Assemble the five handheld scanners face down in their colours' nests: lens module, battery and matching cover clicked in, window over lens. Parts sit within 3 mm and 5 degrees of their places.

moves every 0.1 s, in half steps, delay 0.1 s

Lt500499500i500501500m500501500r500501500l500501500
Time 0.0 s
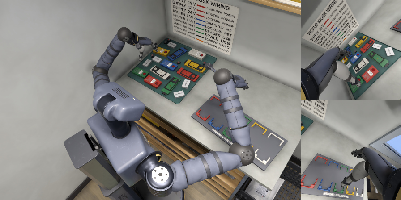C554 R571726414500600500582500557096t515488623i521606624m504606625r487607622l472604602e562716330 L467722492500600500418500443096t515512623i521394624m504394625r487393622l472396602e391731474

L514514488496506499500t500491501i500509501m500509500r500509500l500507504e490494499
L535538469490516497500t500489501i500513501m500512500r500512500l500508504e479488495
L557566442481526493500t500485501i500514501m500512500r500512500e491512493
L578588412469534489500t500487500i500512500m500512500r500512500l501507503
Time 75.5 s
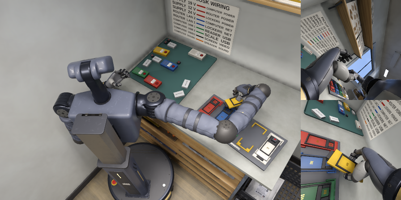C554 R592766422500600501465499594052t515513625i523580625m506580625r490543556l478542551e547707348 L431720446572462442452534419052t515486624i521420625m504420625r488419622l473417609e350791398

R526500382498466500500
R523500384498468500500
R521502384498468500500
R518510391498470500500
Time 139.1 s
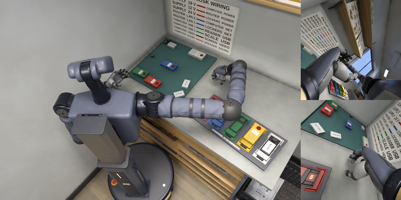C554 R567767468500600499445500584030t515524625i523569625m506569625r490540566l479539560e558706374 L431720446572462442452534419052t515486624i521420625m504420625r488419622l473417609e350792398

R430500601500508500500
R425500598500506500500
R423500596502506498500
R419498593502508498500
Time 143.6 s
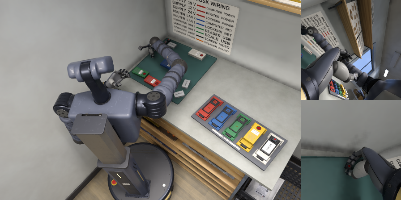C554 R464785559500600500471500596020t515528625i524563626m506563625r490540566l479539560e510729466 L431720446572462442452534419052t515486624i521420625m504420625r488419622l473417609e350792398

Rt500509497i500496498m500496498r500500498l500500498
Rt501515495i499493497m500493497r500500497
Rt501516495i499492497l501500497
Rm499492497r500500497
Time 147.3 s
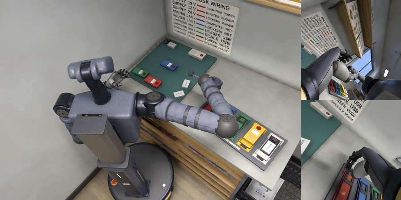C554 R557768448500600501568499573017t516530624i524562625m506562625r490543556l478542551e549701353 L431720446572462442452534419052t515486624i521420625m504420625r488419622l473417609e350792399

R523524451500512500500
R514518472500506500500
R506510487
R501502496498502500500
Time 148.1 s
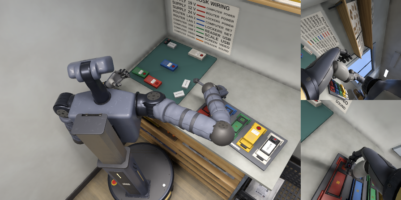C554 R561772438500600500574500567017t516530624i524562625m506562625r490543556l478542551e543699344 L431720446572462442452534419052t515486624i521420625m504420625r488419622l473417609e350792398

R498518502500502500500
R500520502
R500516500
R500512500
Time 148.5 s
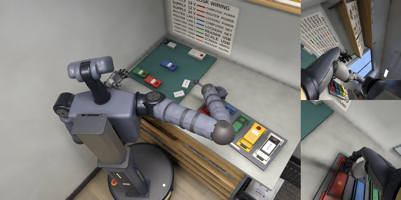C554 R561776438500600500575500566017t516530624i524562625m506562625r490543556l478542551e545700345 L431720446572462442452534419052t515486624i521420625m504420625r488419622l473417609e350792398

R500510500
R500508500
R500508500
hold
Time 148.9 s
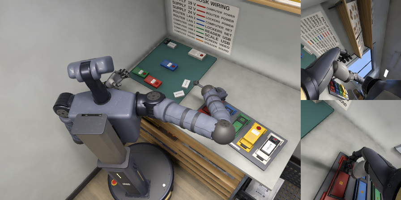C554 R561778438500600500575500566017t516530624i524562625m506562625r490543556l478542551e545700346 L431720446572462442452534419052t515486624i521420625m504420625r488419622l473417609e350792398

hold
hold
R500500500t501511497i499495499m500494498
Rt500504499i500498499m500498499
R500498500t500499500i500501500m500501500
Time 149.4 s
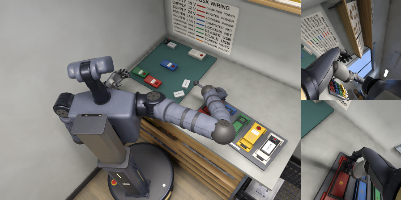C554 R561778438500600500575500566017t516530624i524563625m507563625r490543556l478542551e545700346 L431720446572462442452534419052t515486624i521420625m504420625r488419622l473417609e350792398

Rt500498500i500502500m500502500
Rt500497500i500503500m500503500
R500496500i500503500m500503500
R500486500i500502500m500503500
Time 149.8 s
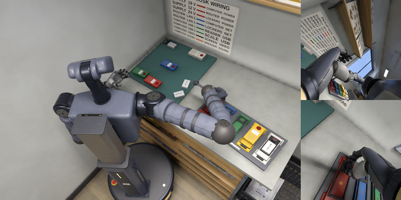C554 R561778438500600500575500566023t515527624i524565625m507565625r490543556l478542551e545700346 L431720446572462442452534419052t515486624i521420625m504420625r488419622l473417609e350792398

R500478500r500499502l500499501
R509482507i500501500r500498506l501498505
R518490515r500498504l500498504
R522498517r500498506l501499506
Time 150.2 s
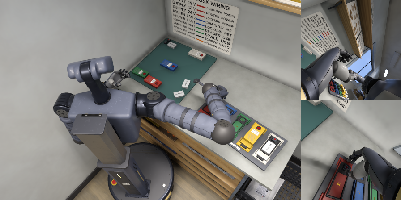C554 R563774440500600500575500566026t515526624i524567625m507568625r490541560l478540554e545699347 L431720446572462442452534419052t515486624i521420625m504420625r488419622l473417609e350792398

R518506513r500499505
R509510507r500499505l501499504
R502512502r500500502l500500502
R500516500r500500501
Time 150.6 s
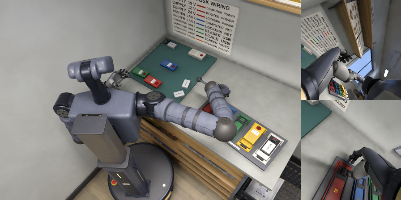C554 R566775442500600500575500566026t515526624i524567625m507568625r490540565l479539559e547700349 L431720446572462442452534419052t515486624i521420625m504420625r488419622l473417609e350792398

R500522498r500500501
R500530498500500500500e504512503
R502536498
R504536499t501499501
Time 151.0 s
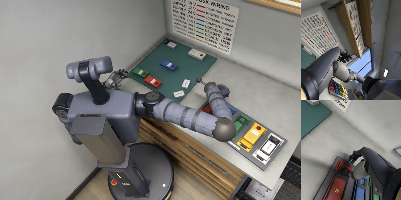C554 R565776442500600501575500566025t514527623i524567625m507568625r490540566l478539559e547700349 L430720445572462442453534419052t515486624i521420625m504420625r488419622l473417609e350792398

Rt502498501
Rt502497502
hold
R507532497
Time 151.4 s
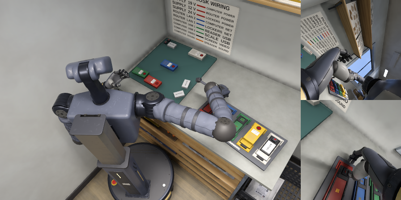C554 R565776442499600500575500567025t514527623i524567625m507568625r490540566l478539559e547701349 L430720445572462442453534419052t515486624i521420625m504420625r488419622l473417609e350792398

R507508497t503497502
R507482497t503491502i500506500m500506500
R504456501t502482501i500512500m500512500
R496440499t500488500
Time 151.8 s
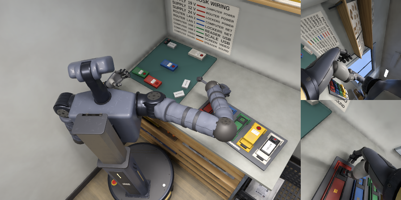C554 R566774442499600499575501566033t516522625i524570625m507570625r490540566l478539559e547700349 L432720446572462442452534419052t515486624i521420625m504420625r488419622l473417609e350792398

R494458497t499494499
Rt498500499
hold
R502502502t499501500
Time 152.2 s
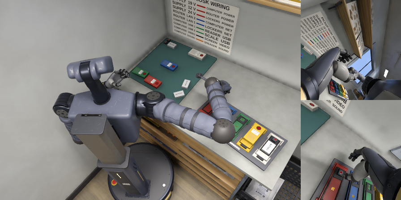C554 R566767441500600500575500566051t515513624i524579625m507579625r490540566l478539559e545698346 L431720446572462442452534419052t515486624i521420625m504420625r488419622l473417609e350792398

hold
B500500509
B500500525
B500500543
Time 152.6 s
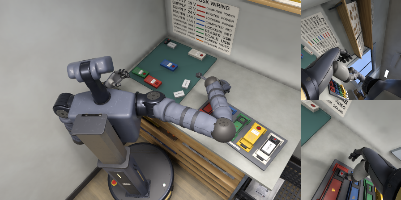C554 R564767446500600500573500569050t515514624i524579625m507580625r490540566l478539559e546698350 L429720446574462444455534417052t515486624i521420625m504420625r488419622l473417609e349792396

R497500504 L498500502 B500500555
B500500563
R498500502 B500500566
B500500563
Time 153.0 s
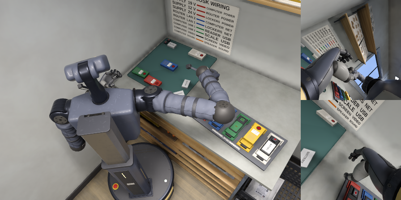C554 R549767471500600500559500581050t515514624i524579625m507580625r490540566l478539559e549698374 L417720447583462458471534411052t515486624i521420625m504420625r488419622l473417609e347792383

R500500500 B500500554
B500500541
B500500524
R503500496
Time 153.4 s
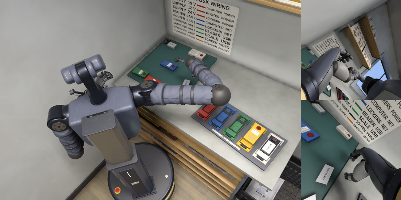C554 R536767487500600500548500588050t515514624i524579625m507580625r490540566l478539559e549698391 L408720446587462470483534408052t515486624i521420625m504420625r488419622l473417609e347792373

hold
hold
R500500500
hold
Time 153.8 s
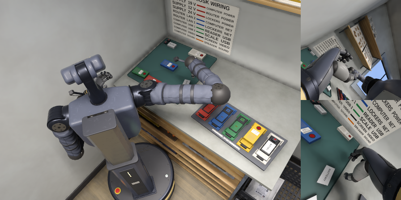C554 R536767487500600500548500588050t515514624i524579625m507580625r490540566l478539559e549698391 L408720446587462469482534408052t515486624i521420625m504420625r488419622l473417609e347792373

hold
hold
R496500512
R490500525500502500500
R483500546
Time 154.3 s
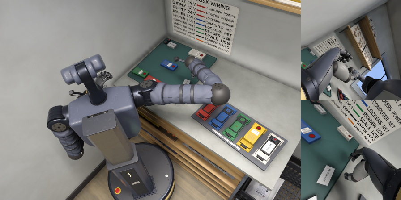C554 R536767489500600500548500588050t515514624i524579625m507580625r490540566l478539559e550699393 L408720446587462469482534408052t515486624i521420625m504420625r488419622l473417609e347792374

R476500569500504500500
R468500590500506500500
R462500606500506500500
R459500611500506498500
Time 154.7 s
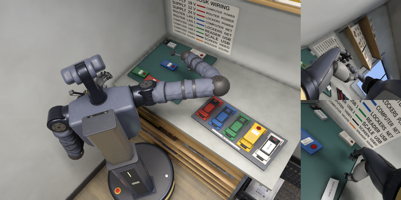C554 R531767502500600500551500586050t515514624i524579625m507580625r490540566l478539559e552702408 L408720446587462469482534408052t515486624i521420625m504420625r488419622l473417609e347792374

R459500613500508498500
R459500613500508500500
R459498613502506500500
R459498613502506498500
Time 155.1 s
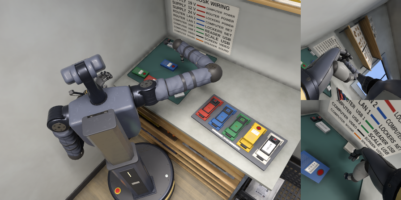C554 R521767530499600499556501583050t515514624i524579625m507580625r490540566l478539559e546713442 L408720446587462469483534408052t515486624i521420625m504420625r488419622l473417609e347792373

R459500611502506498500e444526607
R459500613502506498500e434516603
R461498613502506498500e424512600
R461502612502506498500
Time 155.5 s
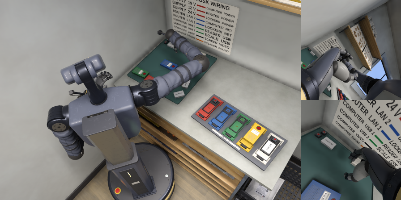C554 R513767552500600500559501581050t515514624i524579625m507580625r490540566l478539559e536717459 L408720446587462469483534408052t515486624i521420625m504420625r488419622l473417609e347792373

R462510608502506498500
R468526594502506500500
R474542577502506498500
R484544552
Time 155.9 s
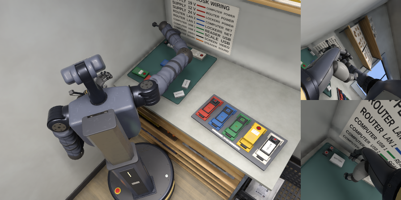C554 R505770574499600499563501578050t515514624i524579625m507580625r490540566l478539559e516720478 L408720446587462469483534408052t515486624i521420625m504420625r488419622l473417609e347792374

R491534531
R500518514
hold
hold
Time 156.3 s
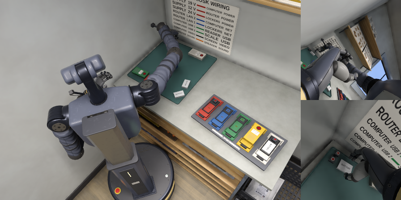C554 R502777582500600500564500577050t515514624i524579625m507580625r490540566l478539559e505723484 L408720446587462469482534408052t515486624i521420625m504420625r488419622l473417609e347792374

hold
R502508500
R502518500
R500524500
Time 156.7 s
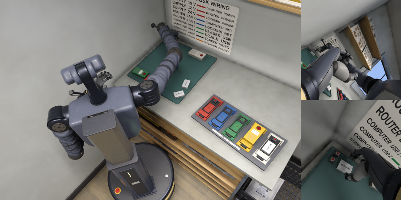C554 R503778582500600500564500577050t515514624i524579625m507580625r490540566l478539559e505724484 L408720446587462469482534408052t515486624i521420625m504420625r488419622l473417609e347792374

R500526500
R500524500
R500518500
R500510500
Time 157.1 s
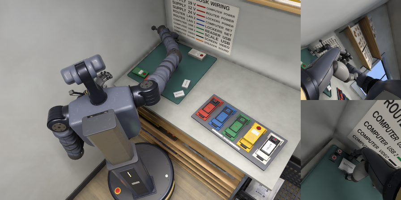C554 R503783582500600500564500577050t515514624i524579625m507580625r490540566l478539559e504726484 L408720446587462469482534408052t515486624i521420625m504420625r488419622l473417609e347792374

hold
hold
Rt500504500i500496500m500496500
Rt500512500i500488500m500488500
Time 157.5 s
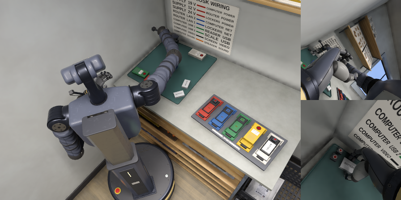C554 R503785583500600500564500577050t515514624i524579625m507579625r490540566l478539559e504727484 L408720446587462469482534408052t515486624i521420625m504420625r488419622l473417609e347792374

Rt500506499i499498500m499497499r500500499
Rt500501500i500499500m500498500r499500500
Rt500504499i499498500m500497499r500500499
Rt501513498i499492499m500492499r500500498l501500498
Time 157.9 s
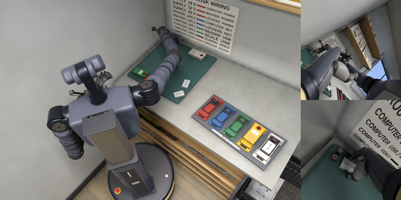C554 R503785583500600500564500577039t515520624i524575625m506574625r490540566l478539559e504727484 L408720446587462469482534408052t515486624i521420625m504420625r488419622l473417609e347792374

Rt502522495i499488498m499488497r500500497
Rt502523495r500500497l501500497
Rt502523494i499489498m499488497r500500497
Ri499488498r500500497l501500498
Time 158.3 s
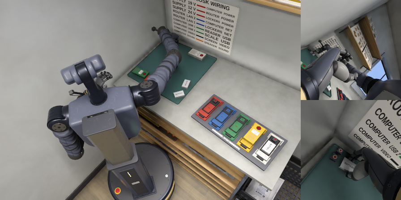C554 R503785583500600500564500577034t515522624i523572625m506572625r490540563l479540557e504727484 L408720446587462469482534408052t515486624i521420625m504420625r488419622l473417609e347792374

Rr500500497l500500498
Rm500488496l500500498
Rr500501497l500500498
hold
Rr500501498l500501498
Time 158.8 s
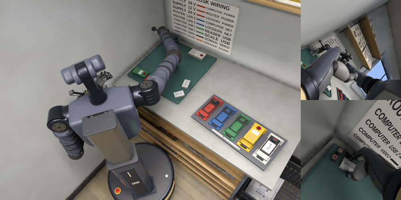C554 R503785583500600500564499577034t515522624i524572626m506571625r490541558l479540553e504727484 L408720446587462469482534408052t515486624i521420625m504420625r488419622l473417609e347792374

R498500500
R496500499
Rt501523494r500501499l500501499
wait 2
R500478500r499501499
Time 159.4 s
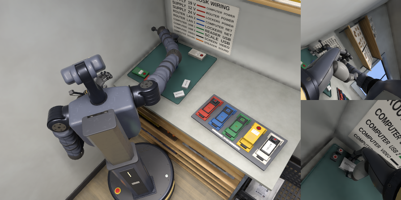C554 R502785582501600500564499577034t515522624i524572626m506571625r490541557l478541552e504727484 L408720446587462469482534408052t515486624i521420625m504420625r488419622l473417609e347792374

R501454496e514474500
R508430487500506502500
R519422470500510502500
R532438448500518500500
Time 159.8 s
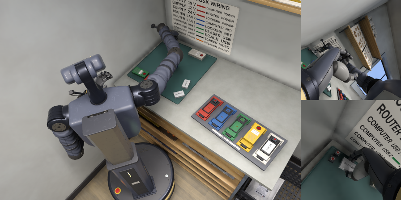C554 R503774581500600500566500575034t515522624i524571626m506571625r490542556l478541551e510720482 L408720446587462469482534408052t515486624i521420625m504420625r488419622l473417609e347792374

R543464428498524500500
R554484409498532500500
R562496396500536500500e578488439
R563500388500538500500
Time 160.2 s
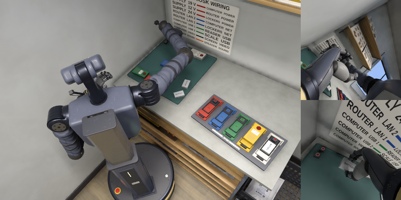C554 R512767567500600500578500563034t515522624i524571626m506571625r490542556l478541551e522719475 L408720446587462469482534408052t515486624i521420625m504420625r488419622l473417609e347792374

R561500386498538502500
R558500385498538502500
R555500387498538500500
R554502385498538500500
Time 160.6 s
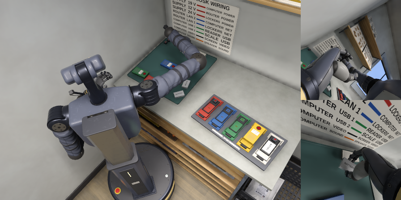C554 R525766542500600501592500539034t515522624i524571626m506571625r490542556l478541551e537717459 L408720446587462469482534408052t515486624i521420625m504420625r488419622l473417609e347792374

R550502382498538502500
R546500381498538502500
R542500381498538500500
R538500378498538500500
